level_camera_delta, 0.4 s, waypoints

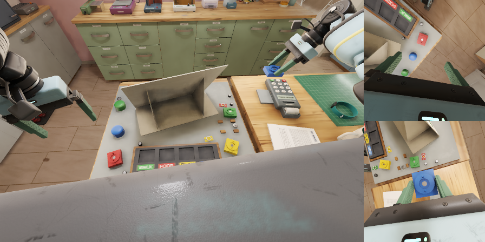R 396 343 525, -50 87 1, 1 0 100, 54. L -301 300 207, 1 100 1, -89 1 -45, 110. Base. Head -9 54. Camera 598, 0 81 59, 100 0 0

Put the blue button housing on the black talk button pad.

R498499500500500500490 L499500500500500500500 B474506440
